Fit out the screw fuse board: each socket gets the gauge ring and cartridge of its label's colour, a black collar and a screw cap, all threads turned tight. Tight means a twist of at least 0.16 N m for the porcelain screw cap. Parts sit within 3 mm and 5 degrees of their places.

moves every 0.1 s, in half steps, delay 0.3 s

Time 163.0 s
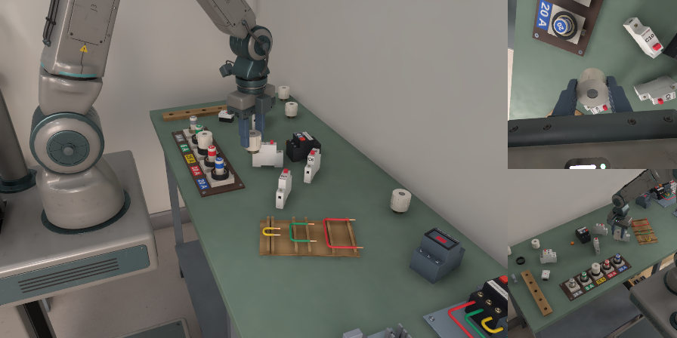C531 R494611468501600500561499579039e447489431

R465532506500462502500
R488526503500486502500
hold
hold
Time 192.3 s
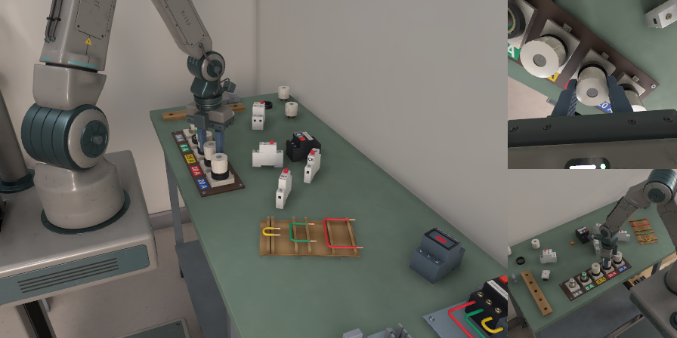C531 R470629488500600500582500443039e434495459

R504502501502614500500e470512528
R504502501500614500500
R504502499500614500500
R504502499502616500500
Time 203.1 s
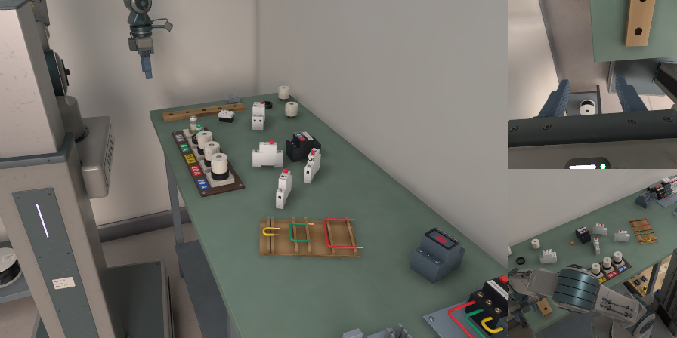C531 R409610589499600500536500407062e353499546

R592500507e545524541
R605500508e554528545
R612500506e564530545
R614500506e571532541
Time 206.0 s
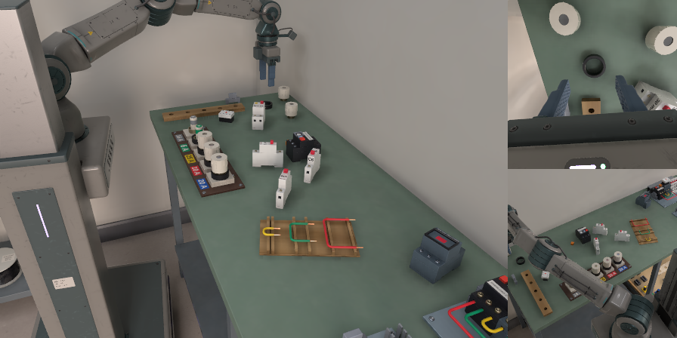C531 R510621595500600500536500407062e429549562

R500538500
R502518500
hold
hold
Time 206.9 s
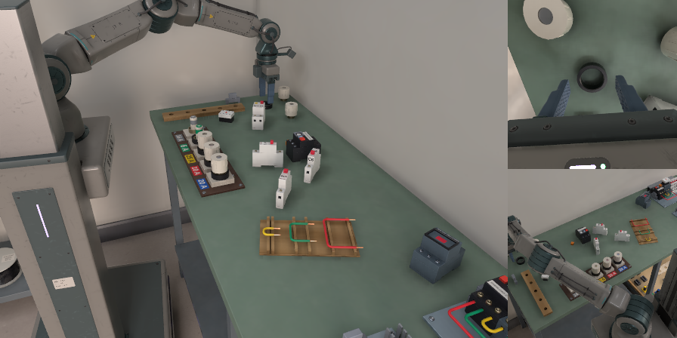C531 R509635594500600500536500407062e429554563

hold
hold
hold
R500500498500500500460
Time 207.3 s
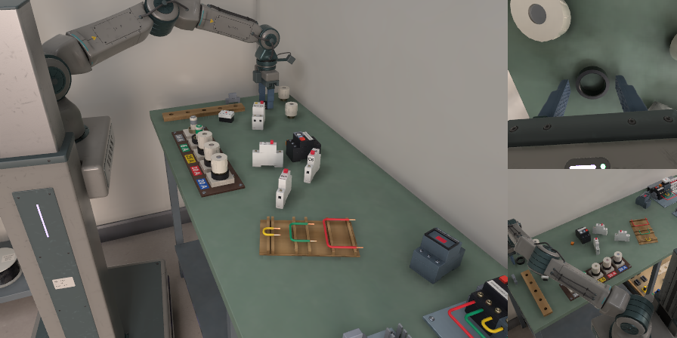C531 R509640594500600500536500407062e430557564

R500500500500500500460
R500500500500500500460
R500500500500500500490
R500500498500500500490
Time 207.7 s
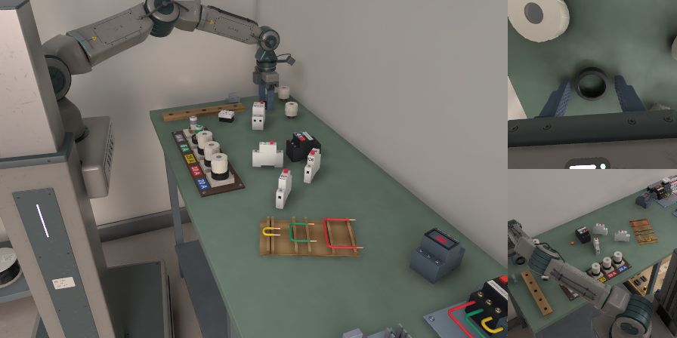C531 R509641594500600500536500407046e430557564

R500500500500500500490
hold
hold
hold
hold
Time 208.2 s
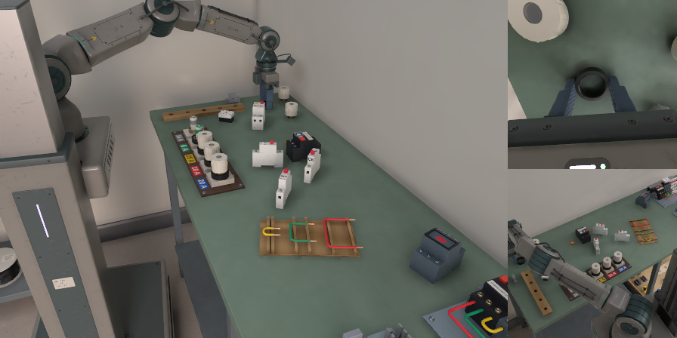C531 R509641594500600500536500407044e430557564

hold
R500472500
R500442498e492474500
R495412495
R487402489
R470408468
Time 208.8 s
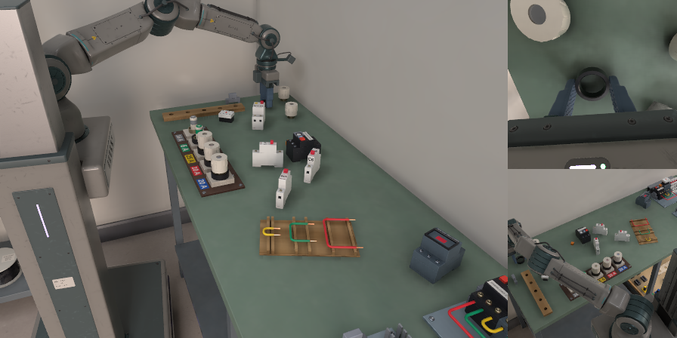C531 R509637594500600500536500407044e430556564

R451430448
R434460431
R428484422e429418496
R423496417e434426491
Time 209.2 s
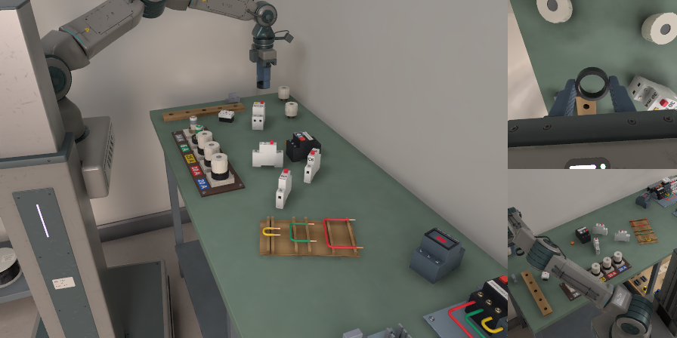C531 R505619590500600500536500407044e424543563

R423500417e439432484
R423500417e445436476
R425500417e450440473
R425500419
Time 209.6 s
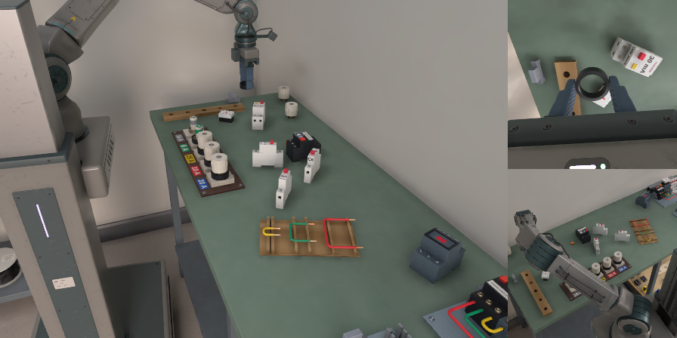C531 R490615574500600500536500407044e410525562

R425500419
R423500417
R423500419
R425504419
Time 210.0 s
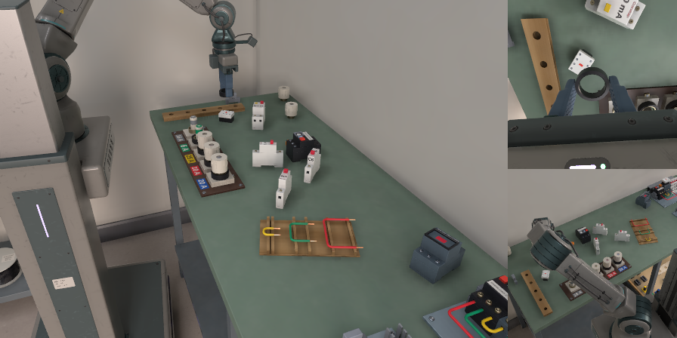C531 R474615558500600500536500407044e400512556

R431510426
R451524448e489484480
R475532473
R492526492
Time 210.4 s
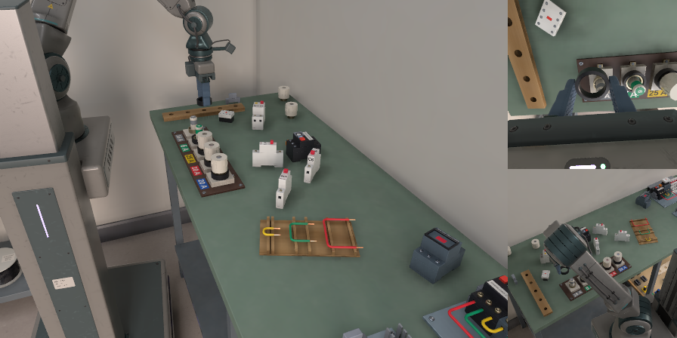C531 R459616541500600500536500407044e392501546

hold
R500500498
hold
hold
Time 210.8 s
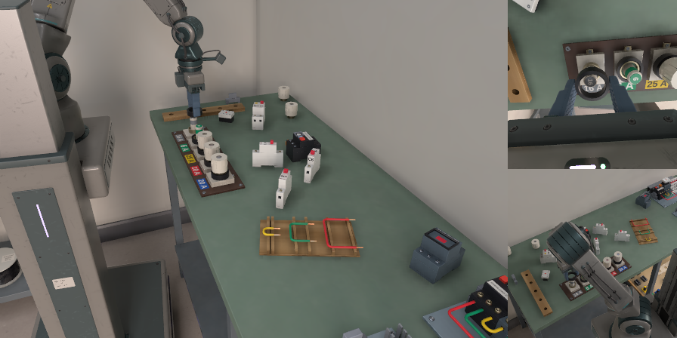C531 R454621536500600500536500407044e392500543

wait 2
R494502501
R490510502
R490532502
R496552501
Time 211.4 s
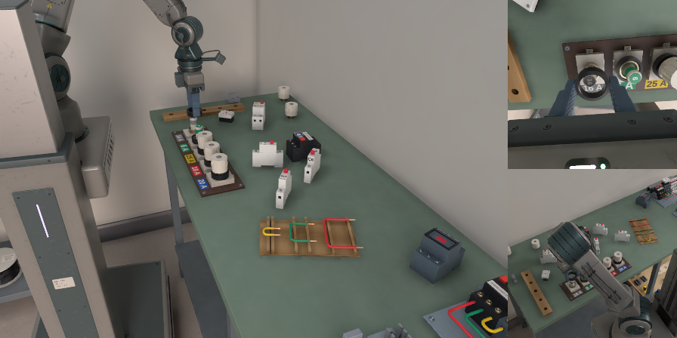C531 R454621535500600500536500407044e392500543

R500556500
R500546500
R500534500
R500526500
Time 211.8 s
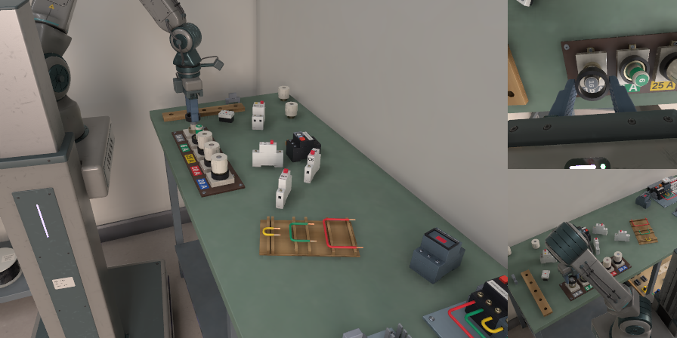C531 R452627536500600500536500407044e394502545

R500514500
hold
hold
R500500500500500500511
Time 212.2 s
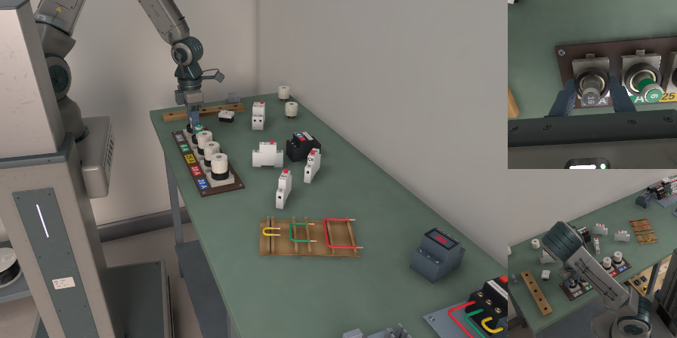C531 R452635536500600500536500407044e400506547

hold
hold
hold
R500496500
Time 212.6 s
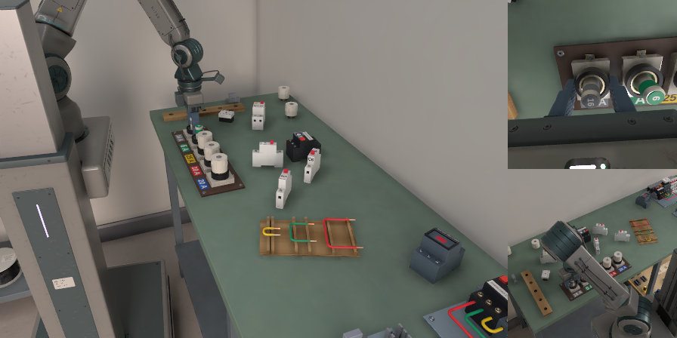C531 R452635536500600500536500407049e401506547

R500472500
R505446503
R521422509e454474488
R540416519
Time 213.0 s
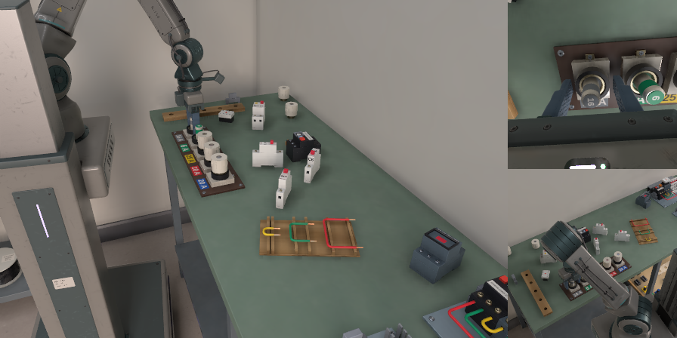C531 R452635536500600500536500407055e400506547

R567436533
R588464543
R600488548
R602496548
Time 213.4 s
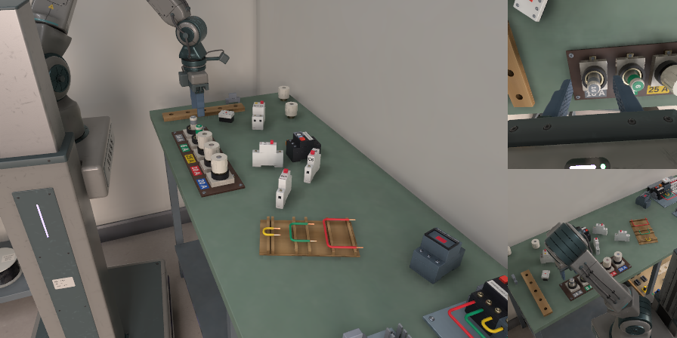C531 R458619538500600500536500407055e393501545

R601498546e561558533
R602500548e562562528
R602502550e565564522
R602500548e569564513
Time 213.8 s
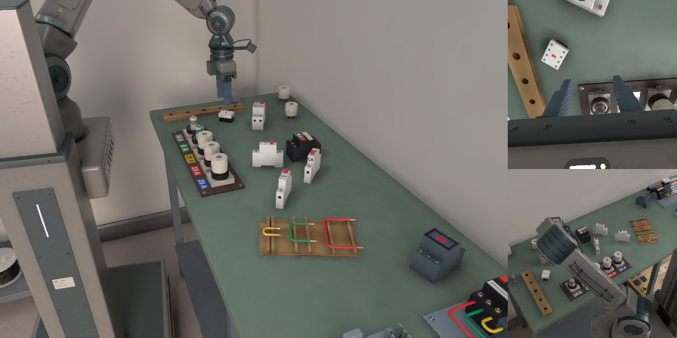C531 R478616548499600499536500407055e402509551

R602500548e571568506
R602500550e573574497
R602500550e579580487
R600502548e583590478
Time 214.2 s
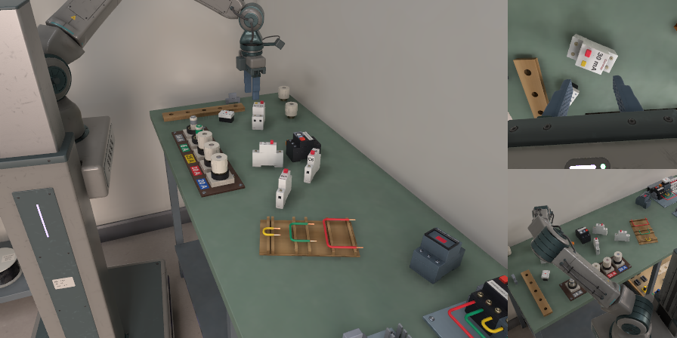C531 R499616558499600499536500407055e415522556

R590514542
R579528537
R555538526
R530544513
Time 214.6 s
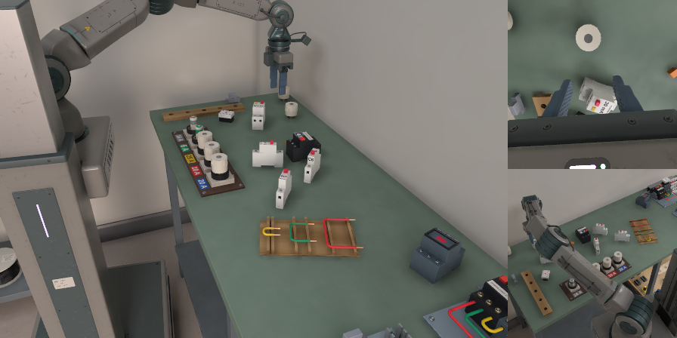C531 R519617568499600499536499407055e432539554

R512534507
R503518503
R502504500
hold
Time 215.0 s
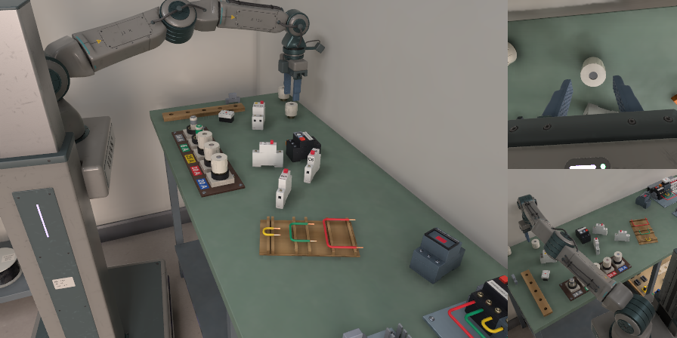C531 R529625572499600499536500407055e445557547

hold
R500514498
R499538496
R499550496
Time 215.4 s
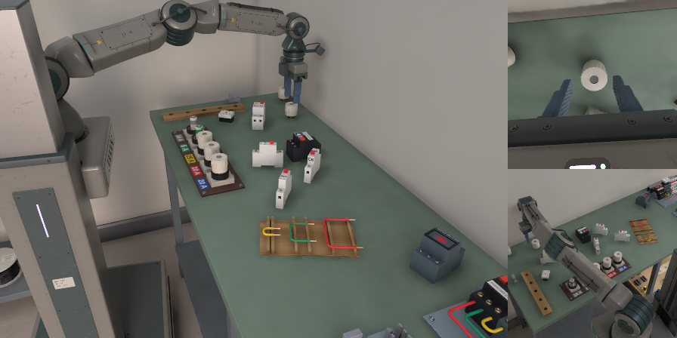C531 R529626572500600500536500407055e446559547

R500546498
R500526500
R500512500
hold
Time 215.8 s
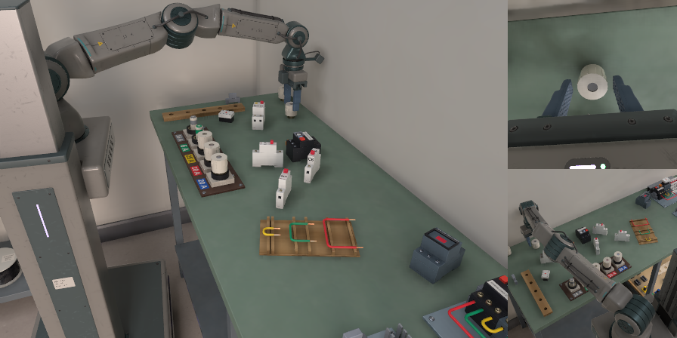C531 R529634572500600500536500407055e446561547

R500500500500500500460
R500498500500500500460
R500500500500500500460
R500500500500500500490
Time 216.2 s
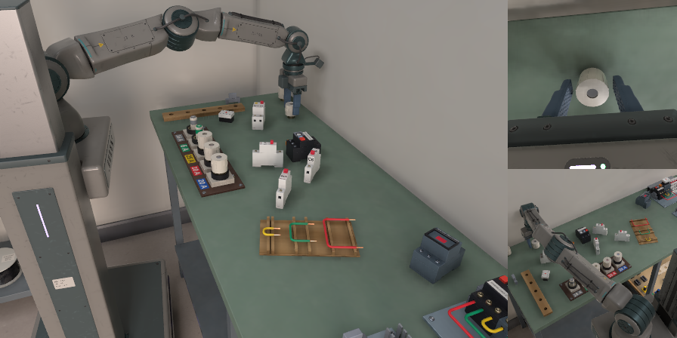C531 R529636572500600500536500407055e446563547

R500500500500500500490
R500500500500500500490
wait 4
R500468500
R498436499500498500500
R492404494500494500500
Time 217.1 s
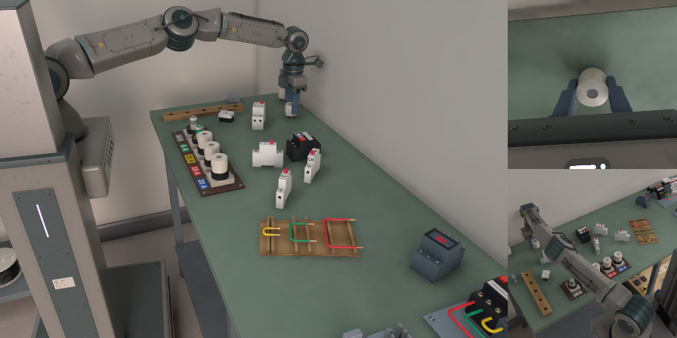C531 R529636572500600500536500407038e446563547

R483396488500484500500
R463410472500464500500e449404518
R438434455500444500500
R420464441500428498500
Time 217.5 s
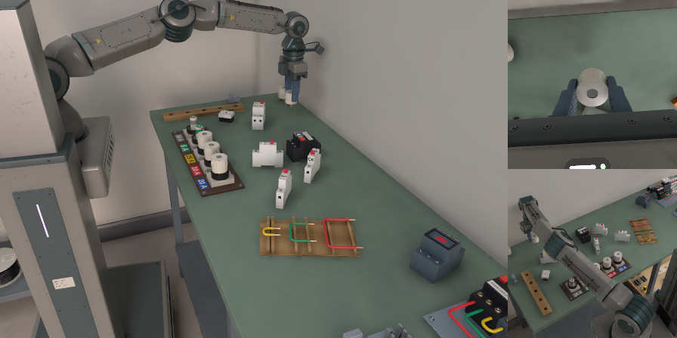C531 R529622571500600500538500408038e445556547

R408484433498418499500
R403498428498414500500
R403500428498412500500
R405502428498410500500
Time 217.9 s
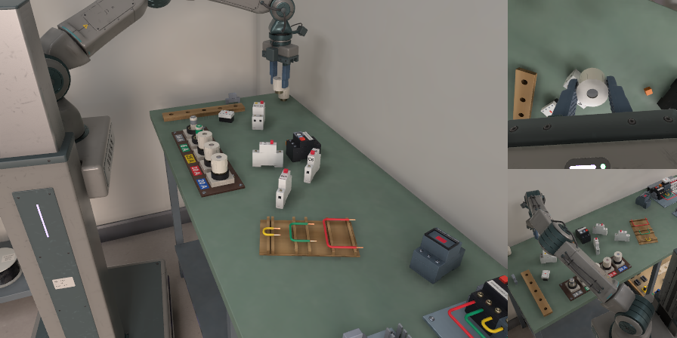C531 R516611561501600501573500431038e432534550

R403500428498410500500e443420450
R403500430498410500500e445426443
R405500430498412500500e448432434
R405500428500412500500e450436428
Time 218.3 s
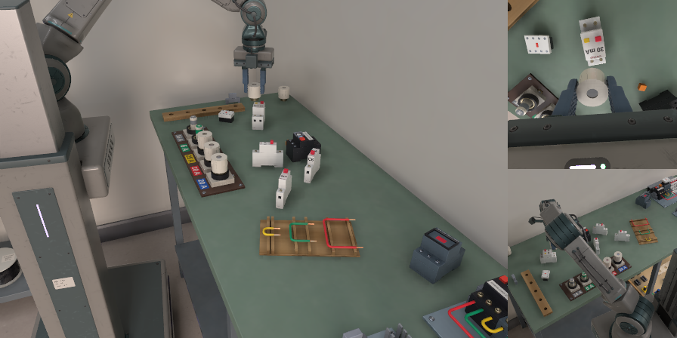C531 R496611547500600500599500488038e418513543

R405500428500412500500
R405500428498412500500
R408504431498414500500
R430518449500434500500
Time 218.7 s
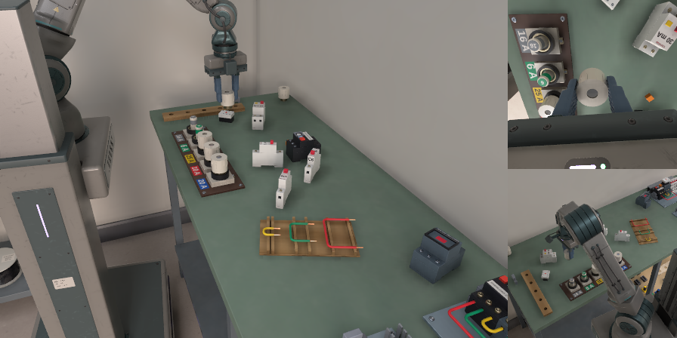C531 R476611532500600500587499549038e407499530

R460534470500462500500
R485530489498484500500
R495514497
hold
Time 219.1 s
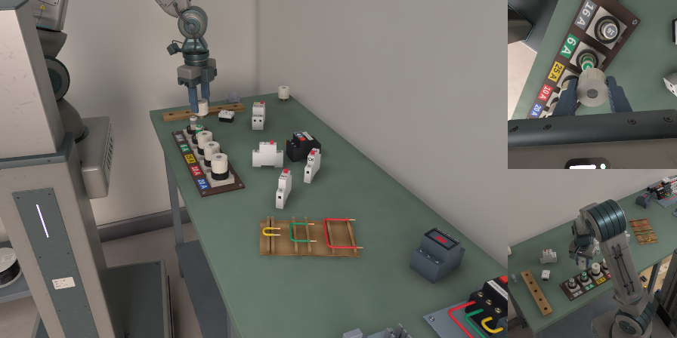C531 R459613520501600500551499586038e398490516

hold
hold
hold
hold
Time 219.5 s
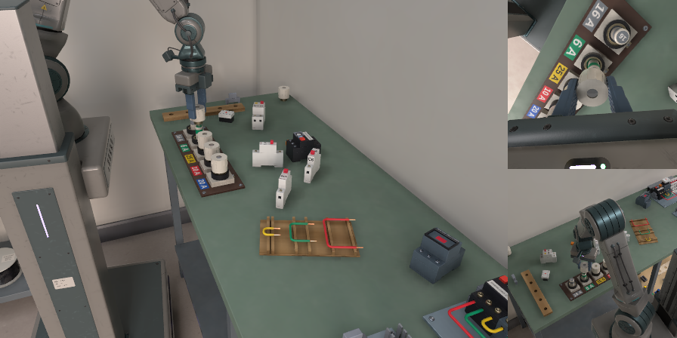C531 R458616519500600500547500588038e400491516

R500502502
R499506504
R499514504
R499520502
R500522500
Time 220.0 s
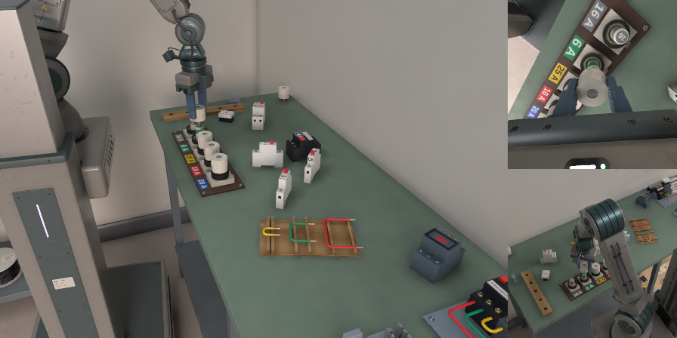C531 R458616520500600500548500588038e400491516

R500522500
R500522498
R500522498
R500522500
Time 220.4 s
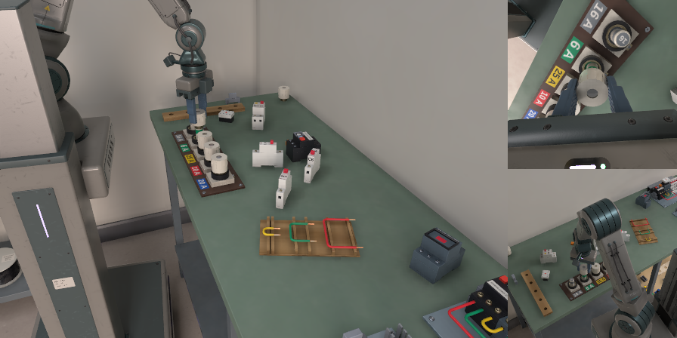C531 R458620520500600500547500588038e402492518

R498524500
R500522500
R500520500
R500512500
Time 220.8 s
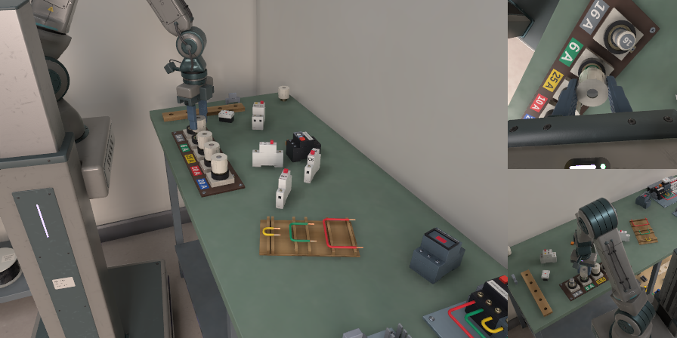C531 R458625520500600500548500588038e406494519

R502506500
hold
hold
R502506500500548500500
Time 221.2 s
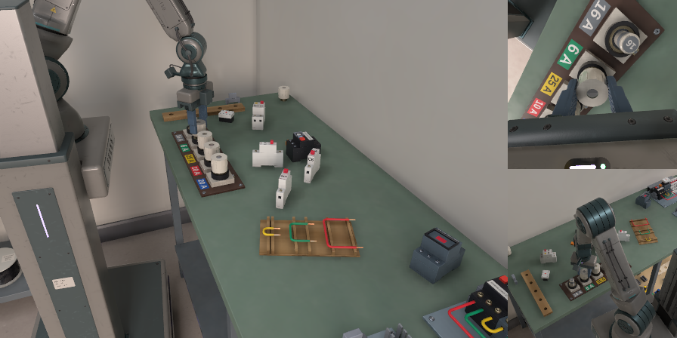C531 R458628520500600500548500588038e409496520

R502506501502596500500e496510536
R502506501502620500500
R502506501502622500500
R502506501502622500500
R502506500502622500500
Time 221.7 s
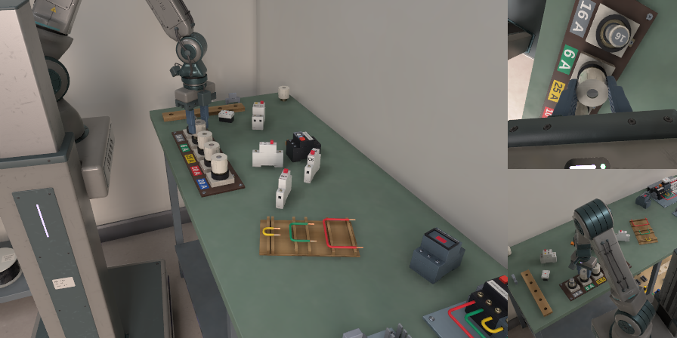C531 R458628520500600499573500569038e408496524

R502506500502624500500e493522547
R502506500502624500500
R502506500502624500500
R502506500502622500500
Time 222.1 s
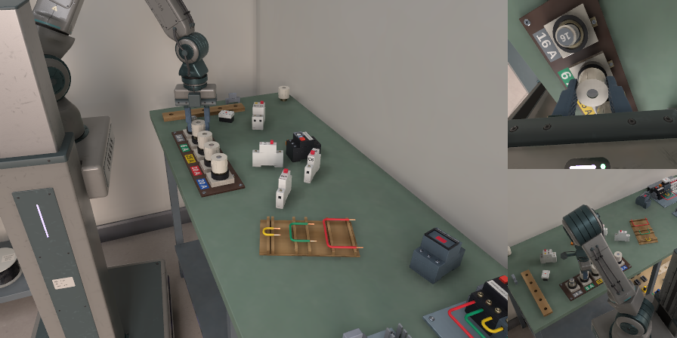C531 R458628520500600499600500491038e406499532

R502506500502622500500e494532553
R502506500502624500500
R502506500502624500500
R502506500502622500500
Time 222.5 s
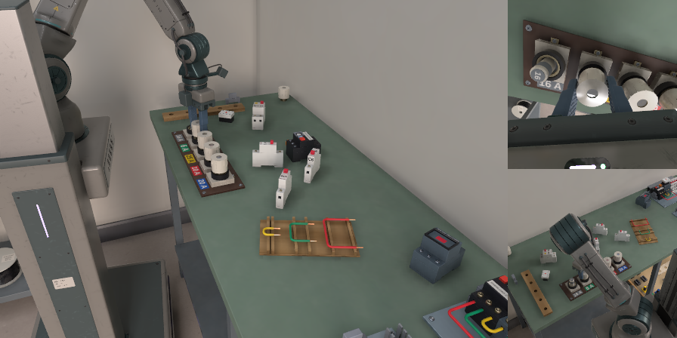C531 R458628520500600499557500418038e403503542

R502506500502622500500e494542551
R502506500502624500500
R502506500502624500500
R502506500502624500500e496544542
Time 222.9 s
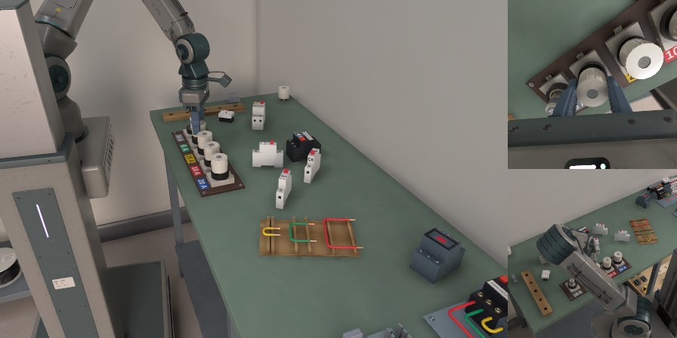C531 R458628520500600499475499403038e401510552

R502506500502622500500
R502506500502622500500
R502506500502624500500e498544535
R502506501502616500500
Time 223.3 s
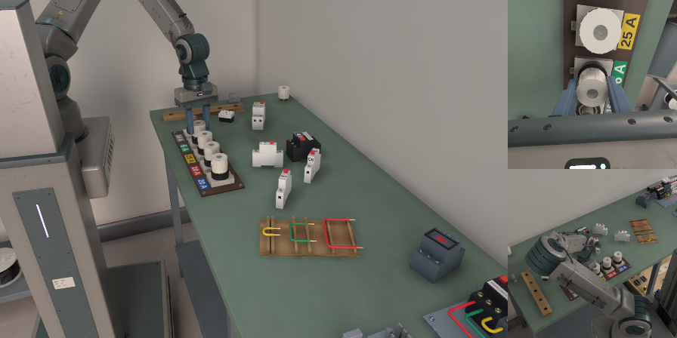C531 R458628520500600499410499456038e399518562

R502506501502576500500
hold
hold
hold
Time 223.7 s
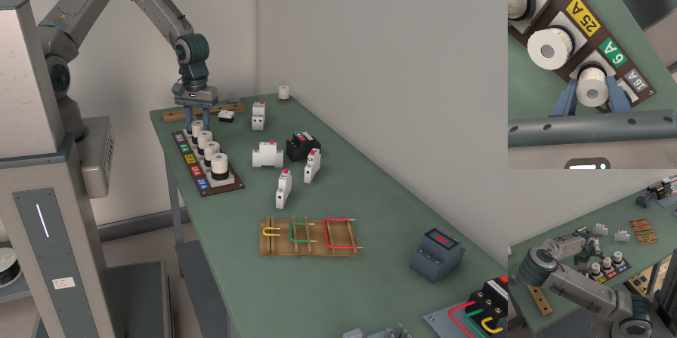C531 R458628520500600500408500538038e398527569

R502500500500500500500
hold
hold
hold
R500500500
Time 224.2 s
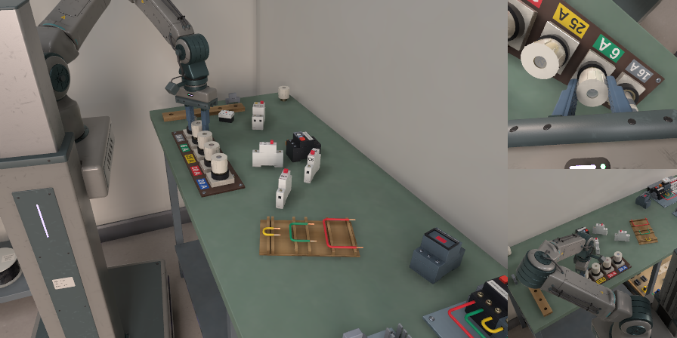C531 R458628520499600499413500550038e398528570

hold
hold
hold
R500500500500500500515
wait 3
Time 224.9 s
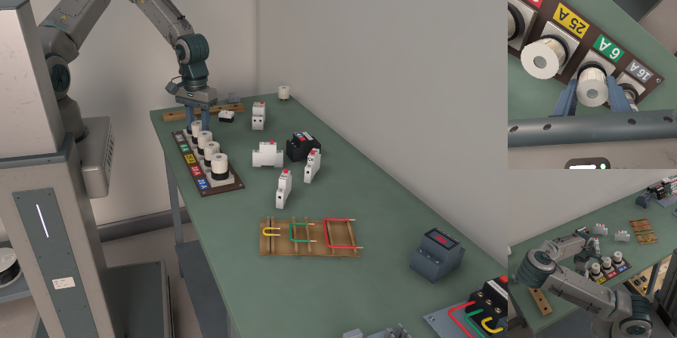C531 R458628520500600499413500550040e398528569

R500500500500490500500
R502500500500450500500
R502502501502410500500
R502500501501388498500e507462468
R500500500500382498500
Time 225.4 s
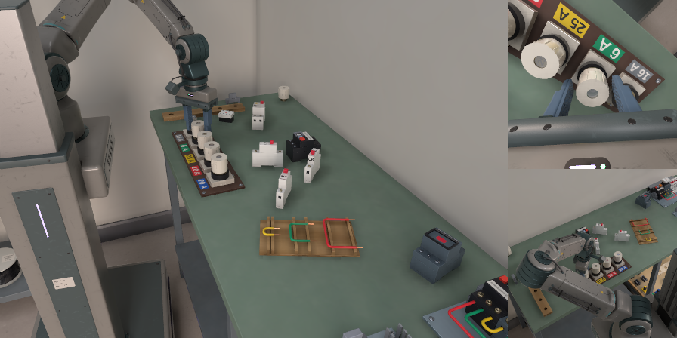C531 R458628520500600499412500548053e398528569

R500500500498382499500
R500500500498382500500
R500498500500382500500e509462459
R500498500500382500500
